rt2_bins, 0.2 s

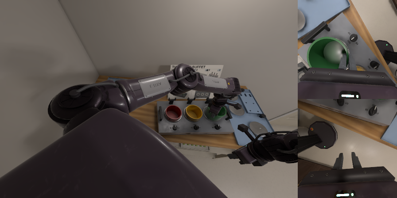R 437 -191 217, 0 0 -100, 92 -39 0, 26. L 627 -36 141, 3 -27 -96, -100 -6 -1, 6. Base. Head 47 55. Camera 108 51 762, 39 42 -82, 73 -69 0

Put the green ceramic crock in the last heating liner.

0 128 128 128 128 128 128 194 128 128 112 128 128 128 255 128 128 128 128 128
